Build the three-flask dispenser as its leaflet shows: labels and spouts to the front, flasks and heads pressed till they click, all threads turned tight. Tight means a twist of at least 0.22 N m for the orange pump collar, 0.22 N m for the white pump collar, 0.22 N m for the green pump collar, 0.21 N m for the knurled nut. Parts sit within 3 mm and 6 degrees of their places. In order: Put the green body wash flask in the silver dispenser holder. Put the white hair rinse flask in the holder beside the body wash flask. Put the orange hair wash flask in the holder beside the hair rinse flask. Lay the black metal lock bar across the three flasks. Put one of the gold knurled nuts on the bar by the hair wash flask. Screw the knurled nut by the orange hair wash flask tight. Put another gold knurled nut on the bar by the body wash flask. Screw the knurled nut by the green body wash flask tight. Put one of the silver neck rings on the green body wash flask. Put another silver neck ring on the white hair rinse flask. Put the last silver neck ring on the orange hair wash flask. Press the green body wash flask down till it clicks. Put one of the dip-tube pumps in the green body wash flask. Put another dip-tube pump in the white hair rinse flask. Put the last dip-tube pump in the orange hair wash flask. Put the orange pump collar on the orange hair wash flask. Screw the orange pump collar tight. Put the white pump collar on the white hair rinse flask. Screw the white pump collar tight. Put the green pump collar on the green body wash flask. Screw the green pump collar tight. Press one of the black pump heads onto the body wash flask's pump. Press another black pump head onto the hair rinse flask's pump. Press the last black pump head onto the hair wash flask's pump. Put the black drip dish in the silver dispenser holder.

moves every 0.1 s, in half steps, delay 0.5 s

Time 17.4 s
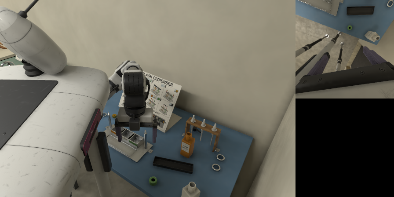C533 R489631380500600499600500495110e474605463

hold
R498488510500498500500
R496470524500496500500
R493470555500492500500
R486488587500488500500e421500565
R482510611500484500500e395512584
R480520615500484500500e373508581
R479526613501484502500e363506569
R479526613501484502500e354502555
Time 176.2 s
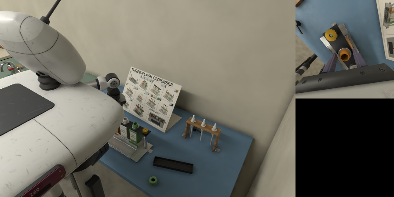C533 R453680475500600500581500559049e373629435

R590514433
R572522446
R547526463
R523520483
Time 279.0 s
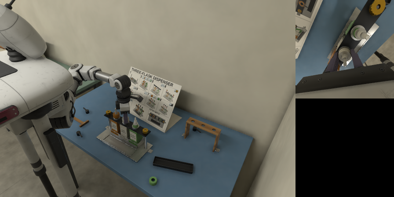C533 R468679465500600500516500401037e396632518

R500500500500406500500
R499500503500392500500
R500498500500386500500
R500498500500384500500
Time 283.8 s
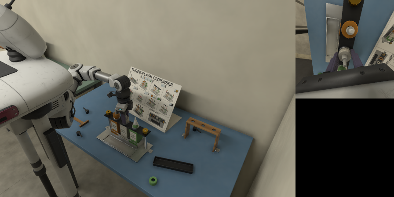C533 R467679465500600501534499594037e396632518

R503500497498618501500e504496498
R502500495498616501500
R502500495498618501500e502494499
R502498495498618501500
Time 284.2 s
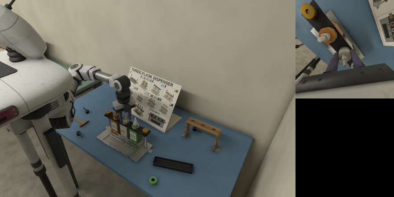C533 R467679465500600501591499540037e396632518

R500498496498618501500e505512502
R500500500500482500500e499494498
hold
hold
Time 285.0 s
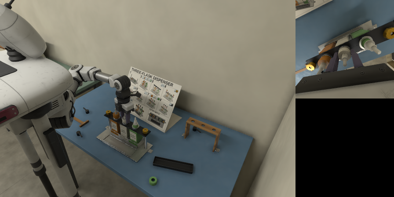C533 R467679465500600499576500435037e396634518

R503500501502514499500
hold
hold
hold
R503500503500502500500
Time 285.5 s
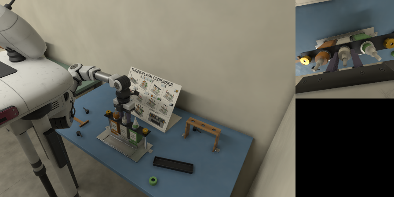C533 R467679465500600500581500441037e396633518

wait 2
R503500501500514500500
R503500501500526500500
R503500501500528500500
R503500501500524500500
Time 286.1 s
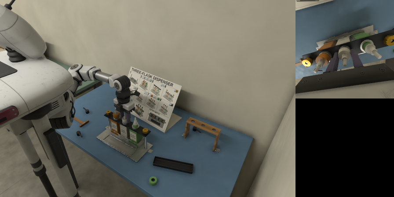C533 R467679465500600500577500436037e396633518

R503500501500516500500
hold
hold
R500500500500500500500
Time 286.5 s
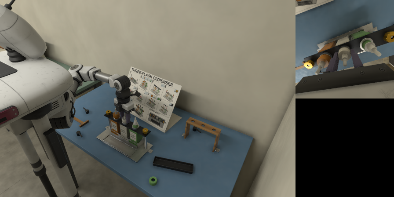C533 R467679465500600500570500429037e396634518

hold
hold
hold
R500500500500500500510
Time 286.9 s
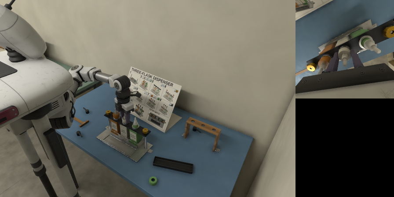C533 R467679465500600500564500424037e396635518

hold
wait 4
R503476501500502500500e499478498
R504448500500500500500e494436492
R505422496500488500500e498418486
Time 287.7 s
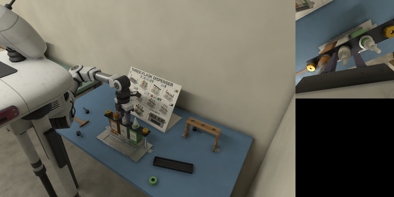C533 R467679465500600500565500424047e396635518

R507414486500472500500e508422483
R520438461500454500500e535428480
R533474437502442499500e566444481
R540510423502434499500e581458481
R540532423500432500509e586474481
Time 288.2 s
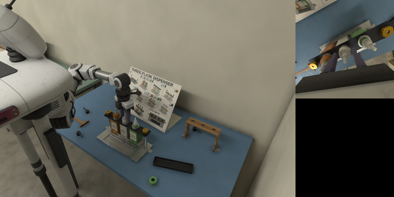C533 R468674465500600500564499423047e396629517

R537544426500430500500e591498483
R535548427499432498500e595514482
R537550426499432498500e592508476
R535550427499432498500e593520474
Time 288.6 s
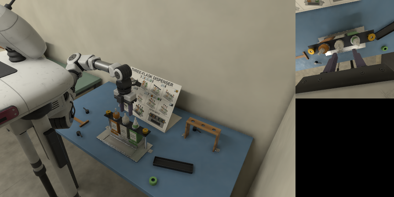C533 R472662457501600500583500445047e402614514

R535550427500430500500e593518467
R535552427500430500500
R536550429501430497500
R537548426501432497500
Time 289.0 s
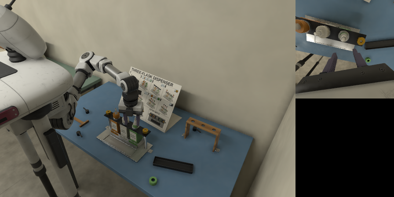C533 R480670442500600501599500490056e421612510

R537548426499432498500
R537550426499430498500
R536550429499430498500
R536550429499432498500
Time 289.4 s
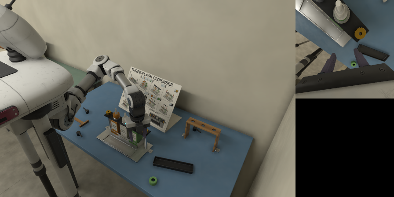C533 R487680427499600501593501538056e440614503

R536552429499432498500
R533552432499436498500
R525548449500452500500
R517542468500472500500
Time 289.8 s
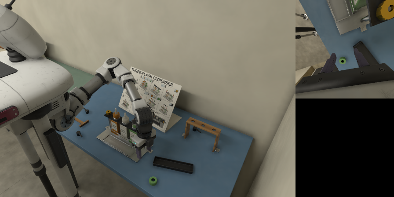C533 R494689414499600501569500572056e456613491

R507526486499488498500
hold
hold
hold
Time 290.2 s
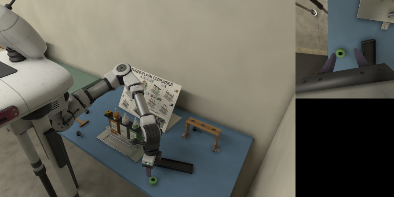C533 R502700400499600500527500596056e469617477

R499514498
R498528496
R497536497
R499530498
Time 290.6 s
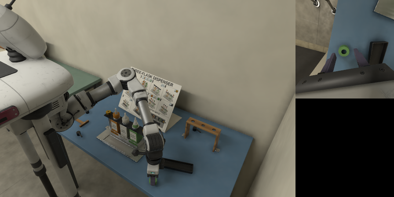C533 R505707394499600500509500600056e473620473

R500518500
R500508500
hold
hold
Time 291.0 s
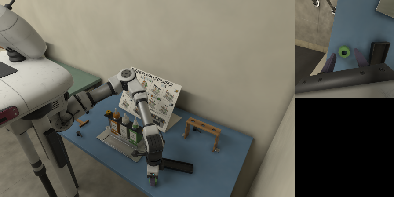C533 R504709393499600500509500600056e474621472

R500500500500500500460
R500500500500500500460
R500500500500500500460
R500500500500500500460
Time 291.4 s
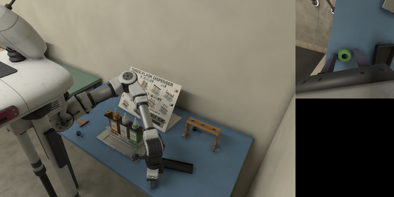C533 R504714393499600500510500600056e475623472

R500500500500500500462
hold
hold
hold
hold
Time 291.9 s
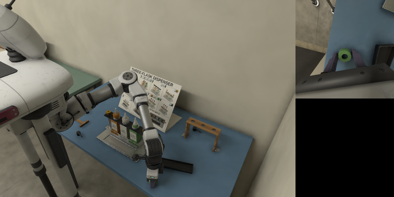C533 R504714393500600500510500600038e475623472

hold
R500474500500494500500
R499446503500486500500
R497418512501466497500
R492406526502444499500e466456531
R486402541500432500500e457476550
R481408555501430502500e452494563
R476418568500430500500e443494567
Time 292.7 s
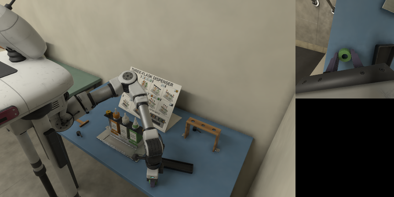C533 R504712393499600500508500600037e474622472

R473426578501430502500e437500570
R470434586501430502500e425492568
R468444591501430502500e421500568
R468450595502430499500e418506565
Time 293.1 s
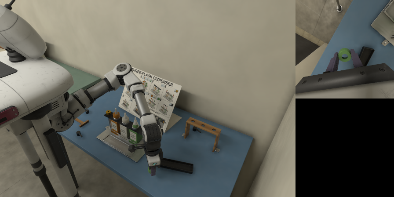C533 R502694398501600500475500597037e468614478

R469454597500430500500e409500561
R467456598501430502500
R465458597501430502500
R465458597501430502500
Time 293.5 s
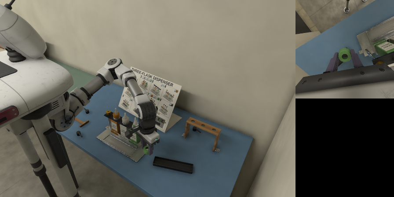C533 R497678413500600499432500573037e454613492

R467464594500434500500
R473480578500452500500e419494519
R481498555501472502500
R491506528
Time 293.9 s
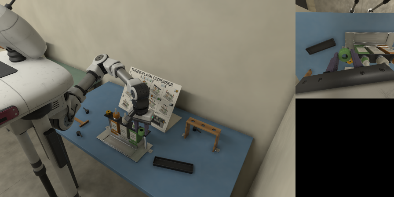C533 R490668432500600500405501532037e436612504

hold
hold
hold
R500518500500500500505
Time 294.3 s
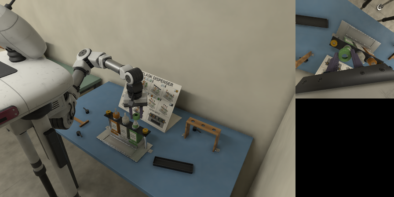C533 R484662449501600499400501491037e415608510

R500536500
R500548500
R500550500
R499544498
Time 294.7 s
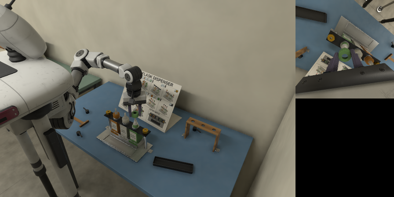C533 R482662454500600500401499484037e412608510

R500532500
R500524500
R500520500
hold
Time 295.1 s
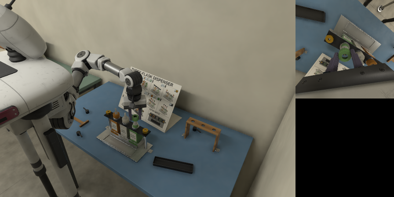C533 R482668454499600500401499484037e413610511

R500504500
hold
hold
R500502500499508498500
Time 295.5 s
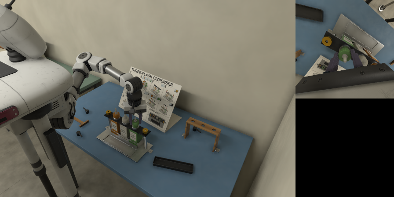C533 R482676454499600500401499484037e413613512

R500502500499522498500
R502502499500548500500e506526508
R502502499500572500500
R502502499500592500500
R500502500499604498500
R502502499497612499500
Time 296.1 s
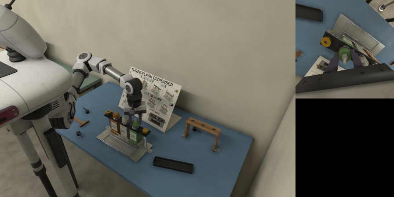C533 R482677454500600500401500485037e413614512

R502502499498612501500e510546509
R502502499498612501500
R502502499498612501500
R502502499498612501500
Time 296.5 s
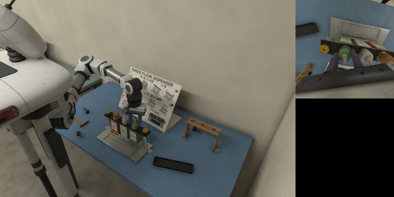C533 R482677454500600500405500530037e415619514

R502502499498612501500
R500502500498612501500e498502501
R500502500498612501500
R500502500498612501500
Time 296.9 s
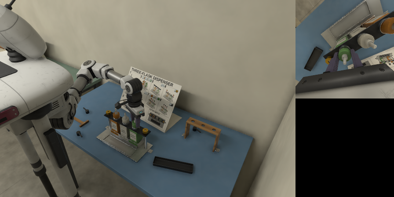C533 R482677454500600500453500588037e417627515

R500502500498612501500e498502501
R500502500498612501500e497492499
R499502498498610501500
R499502498498610501500e502504499
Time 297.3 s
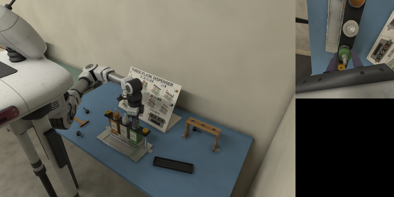C533 R482677454500600501528500596037e418631515

R500502500499612503500e500496500
R500502500501612502500
R500502500501610502500e506510499
R500502500501610502500e500494500
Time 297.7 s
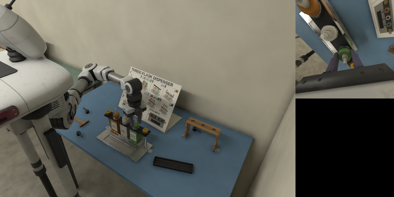C533 R482677454500600500588500548037e417631515

R500502500501612502500e500494500
R500502500500612500500
R500502500500610500500e497492499
R500502500501610502500
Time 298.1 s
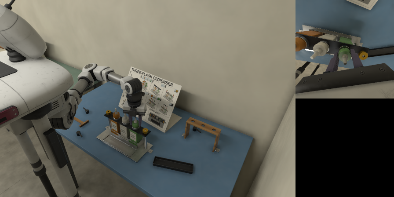C533 R482677454500600500596500472037e418632516

R500502500501610502500
R500502500500600500500
R500502500500580500510
R500502500500540500509
